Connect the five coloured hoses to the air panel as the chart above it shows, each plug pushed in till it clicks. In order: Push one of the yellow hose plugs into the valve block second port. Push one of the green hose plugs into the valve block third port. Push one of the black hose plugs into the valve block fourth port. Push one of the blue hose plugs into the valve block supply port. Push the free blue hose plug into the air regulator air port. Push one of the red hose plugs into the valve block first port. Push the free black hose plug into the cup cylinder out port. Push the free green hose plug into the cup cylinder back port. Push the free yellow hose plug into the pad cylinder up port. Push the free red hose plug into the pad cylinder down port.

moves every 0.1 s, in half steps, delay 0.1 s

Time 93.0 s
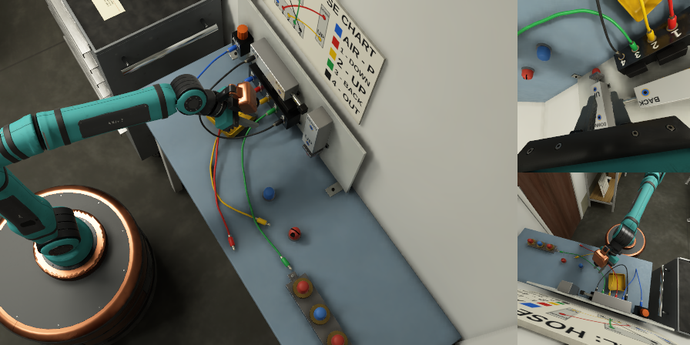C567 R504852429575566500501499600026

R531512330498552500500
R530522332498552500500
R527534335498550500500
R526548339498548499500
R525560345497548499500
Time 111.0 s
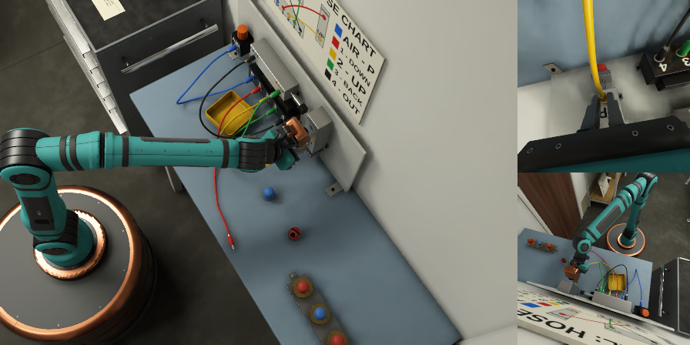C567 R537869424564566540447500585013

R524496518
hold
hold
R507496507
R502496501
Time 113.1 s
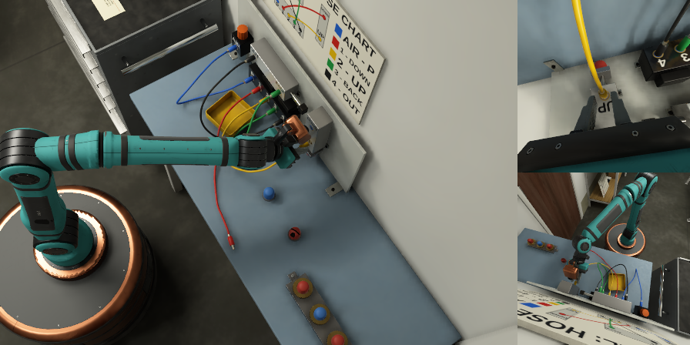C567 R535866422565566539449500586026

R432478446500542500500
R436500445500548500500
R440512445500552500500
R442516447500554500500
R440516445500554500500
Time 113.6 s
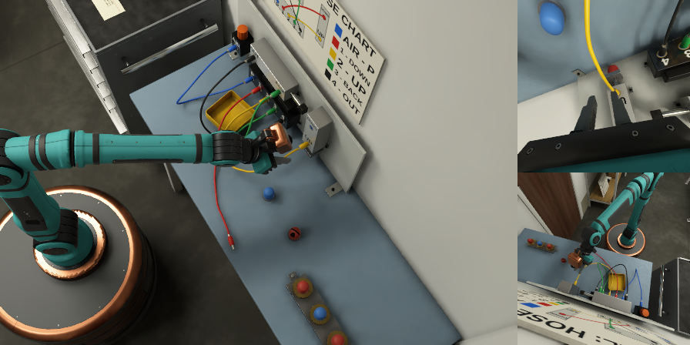C567 R523865412573566518476499597026

R441516446498556500500
R440516447498554498500
R439516446498556498500
R437518444498554498500
R438518445500556500500
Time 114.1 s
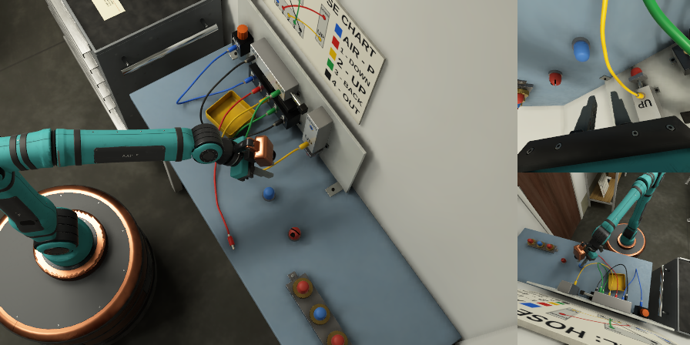C567 R512868402575565492511500599026

R437518445500556500500
R437518445500556500500
R434516447498556501500
R433518447498554501500
R434518447498554501500
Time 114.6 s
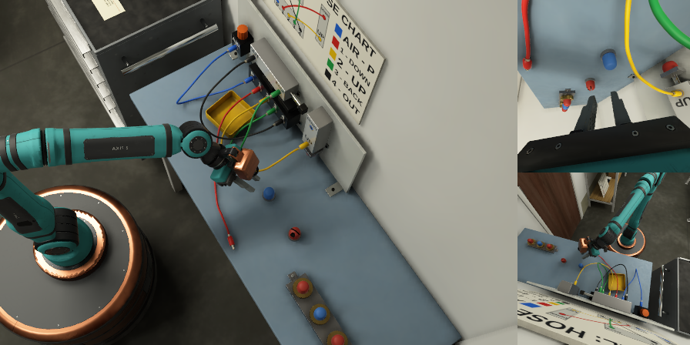C567 R501872392568565466545499589026

R433518447498554501500
R432518448498556501500
R433518449498556501500
R434520450498556501500
R438522454499556501500
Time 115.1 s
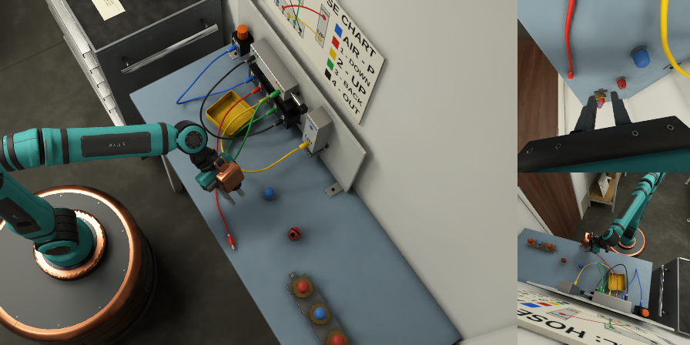C567 R489876382552565445573499568026

R442526460499554501500
R450528467499552502500
R461530475500546503500
R474528484501538503500
R484524492501528503500
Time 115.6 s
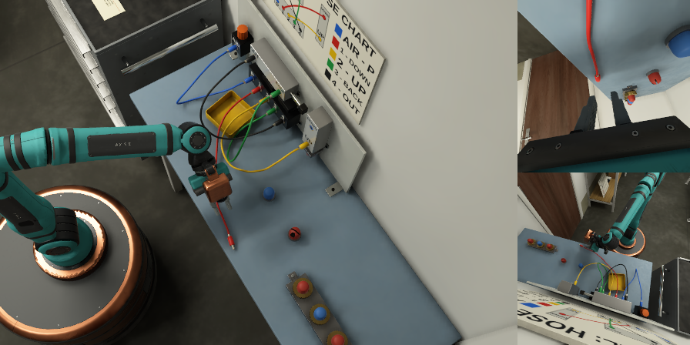C567 R480882376532565431591499542026

R491516496499518502500
hold
hold
hold
hold
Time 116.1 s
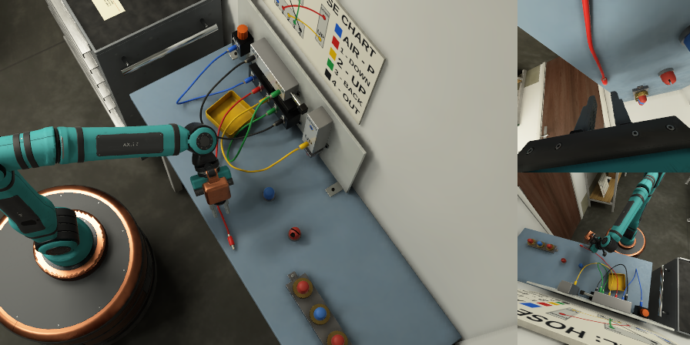C567 R479884376526565429594500534026

R505508487
R512520468500502500500
R523538443
R530550424501504498500
R530558422
R524560432
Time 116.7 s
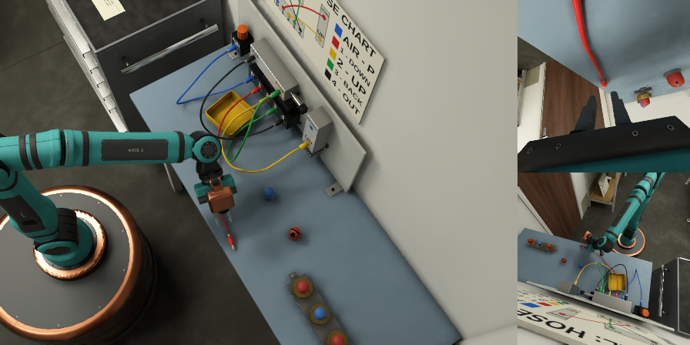C567 R483890368525566429594500533026

R516552455500502500500
R507540473
hold
R499510496
R498502499
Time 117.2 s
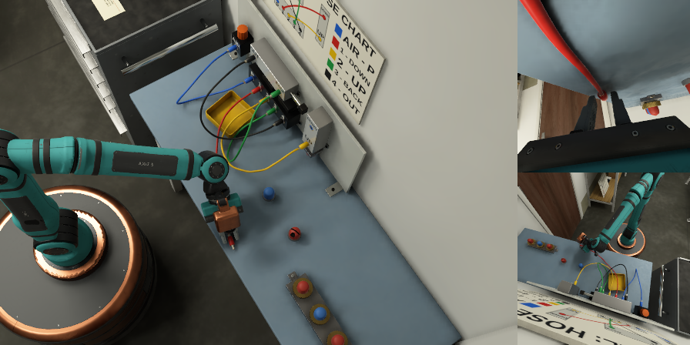C567 R486899360524566429595500532026

hold
R498498499500500500474
hold
hold
hold
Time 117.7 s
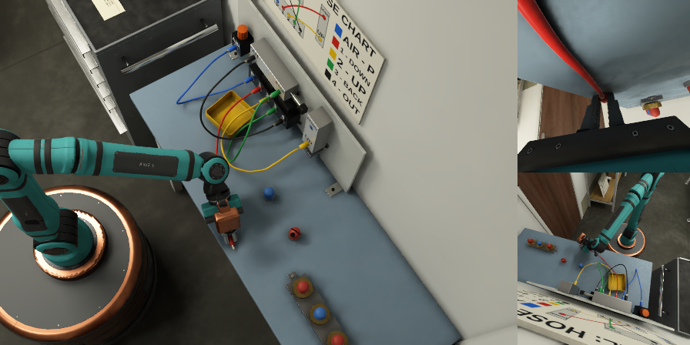C567 R486899360524566429595500532013

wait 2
R499476502500498500500
R503452503500494500500
R514422509500482500500
R526404516501470498500
R538398523499456497500
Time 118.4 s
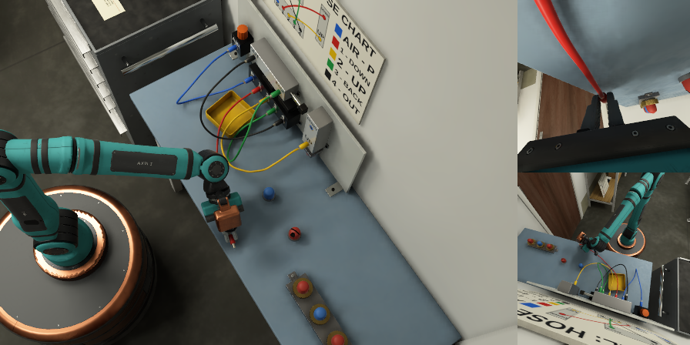C567 R487892360527566430593501536013

R543398527499450497500
R547406532499446497500
R546410536501444498500
R547416541501442498500
R546420548501442498500
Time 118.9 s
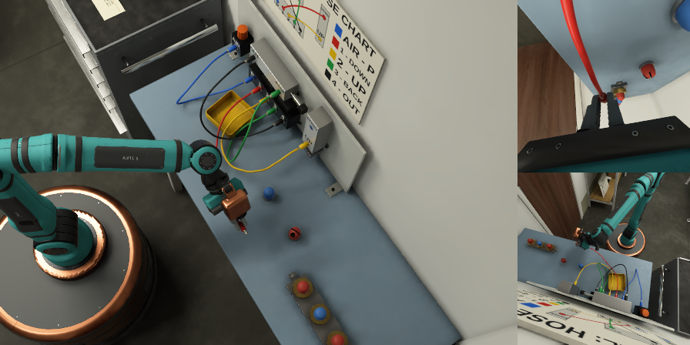C567 R496875366548566442577500564013

R545424554499444499500
R545428562499444499500
R543434568499444498500
R541438571502442499500
R539442575502442499500
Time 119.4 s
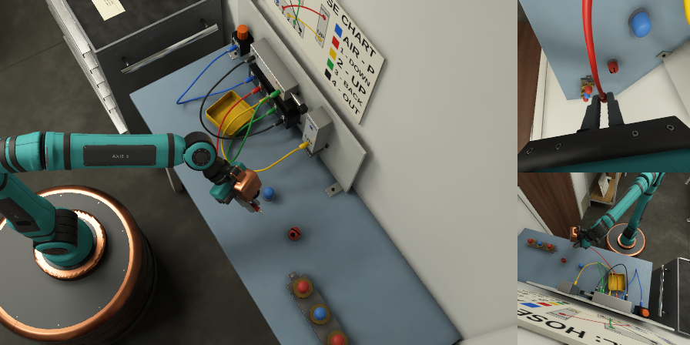C567 R505861377566566462549501587013

R538442579502442499500
R539446581501444497500
R538448582501444497500
R537452581501444498500
R535452579502442500500
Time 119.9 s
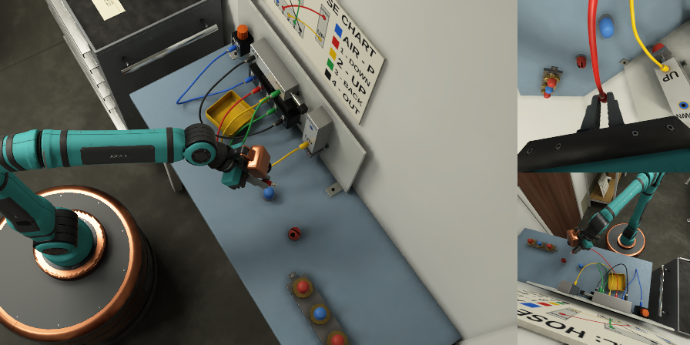C567 R512852392575566489515501599013

R535456579502442500500
R533458577502442500500
R533464575502442500500
R534470572500442500500
R535478572500444498500
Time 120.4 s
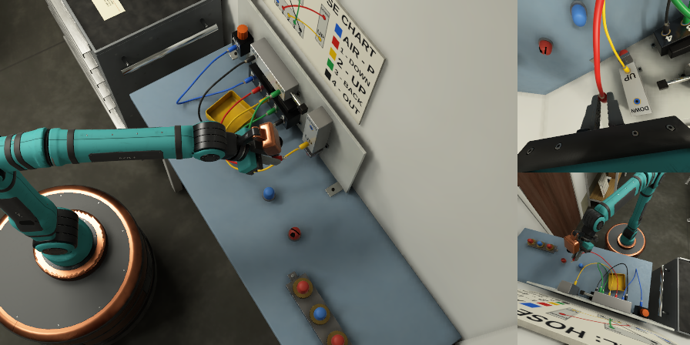C567 R519844406573566516478501598013

R542486569502446499500
R551502566503454499500
R557510559502466501500
R554512547502478501500
R543508533
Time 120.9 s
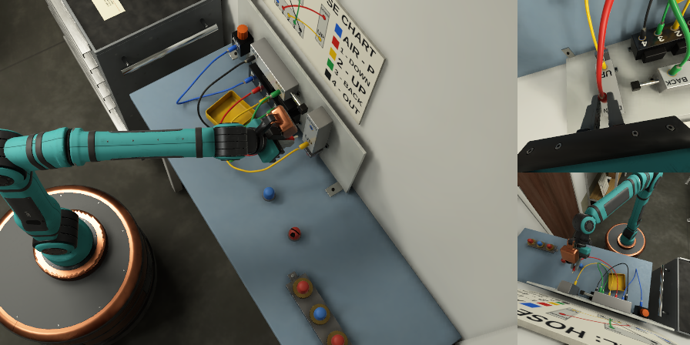C567 R529844418565566538450500586013

R525500520
hold
hold
hold
hold
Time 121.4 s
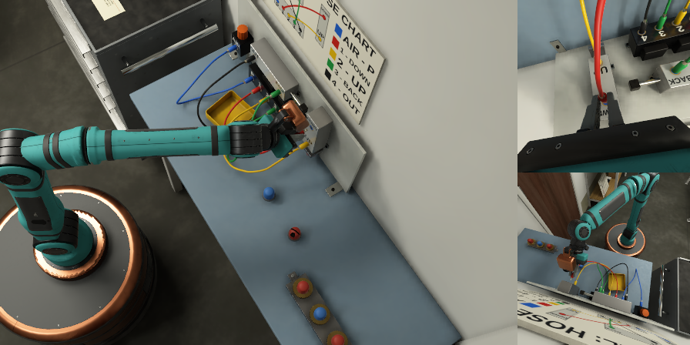C567 R533844422564566540447500585013

R507498504
R514498509
R522500514
R525500516
R527498517
R526494519
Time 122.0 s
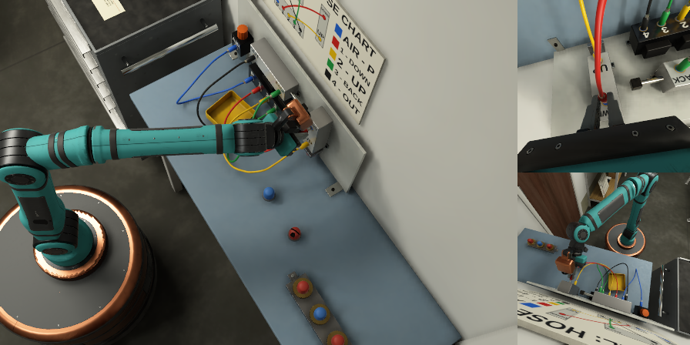C567 R537845424564566540447500585013

R527496517
R525496516
hold
hold
R508498505
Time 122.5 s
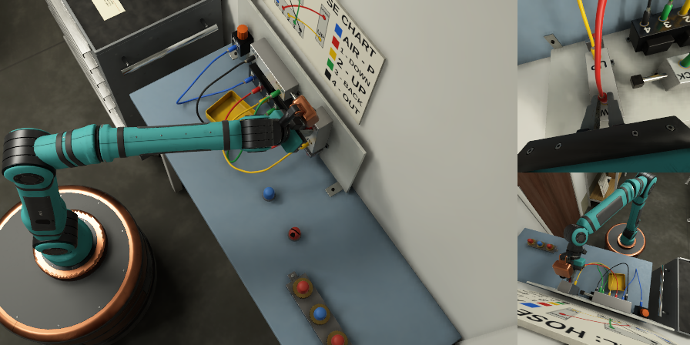C567 R539845425562568540447499585013

R502498501
R498498499
R495498497
hold
hold
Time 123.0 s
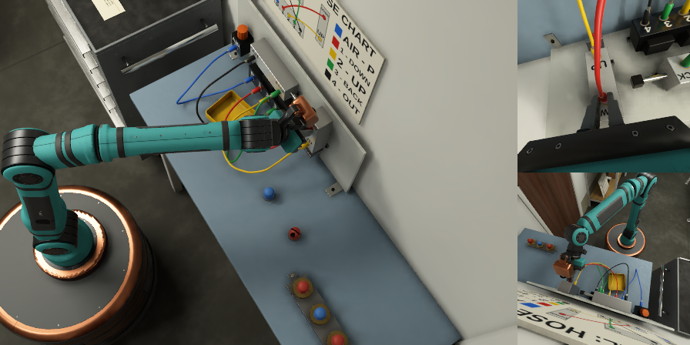C567 R539845425563566540447500585013

hold
R496496500499500497513
hold
R496496500
R496496500500500500500
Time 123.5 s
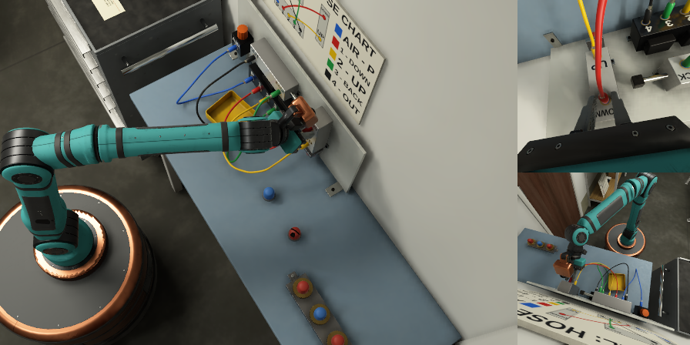C567 R539845425564565540447500585026

R494494498
R485482493
R471464486500500500540
R441448489500500500540
R411438496499500502535
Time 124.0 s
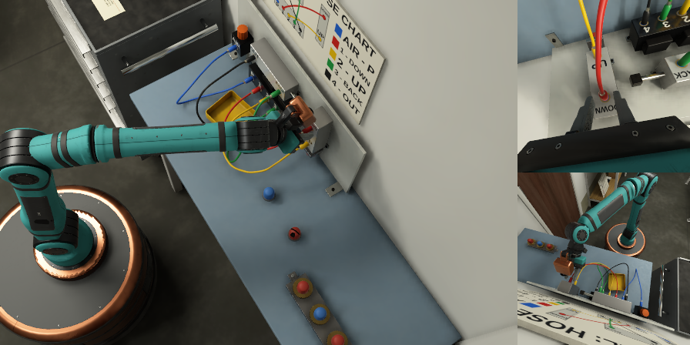C567 R536841424564566540447500585056

R383446513
R362458531498500503500
R354470545498500503500
R350478550497500505500
R349480552497500505500
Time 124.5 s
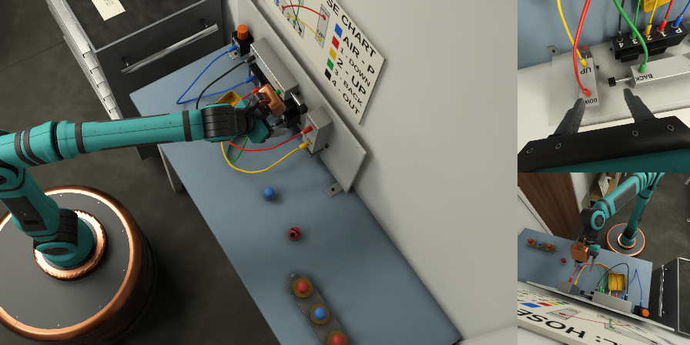C567 R512834429563567539447500585070

R349480552497500505500
R351480553
R355480551497500505500
R367482547
R384484539
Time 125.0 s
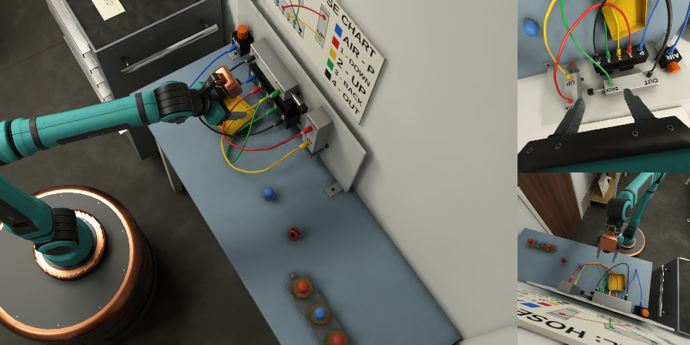C567 R485830439561570538447501585070

R412486528
R439490519
R465494511501498503500
hold
hold
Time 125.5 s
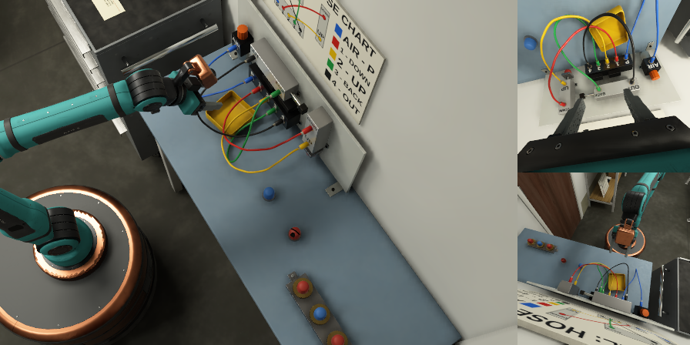C567 R473829443560570538447500585070

hold
hold
hold
hold
hold
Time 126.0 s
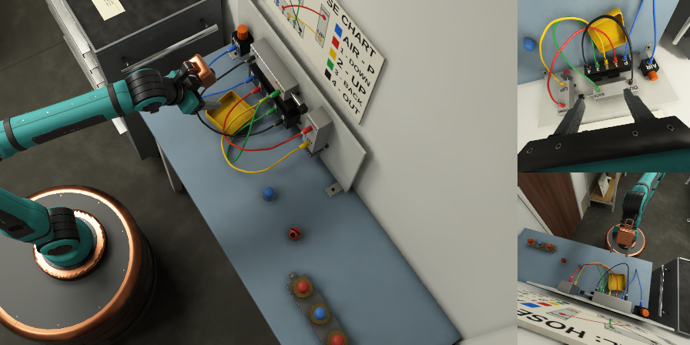C567 R473829443560571538447500585070

hold
hold
hold
hold
hold
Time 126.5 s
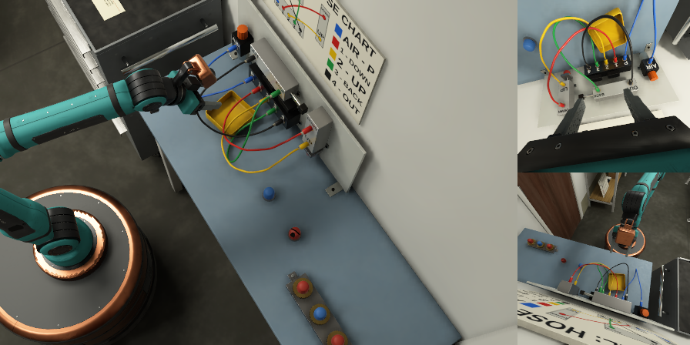C567 R473829443560571538447500585070

done
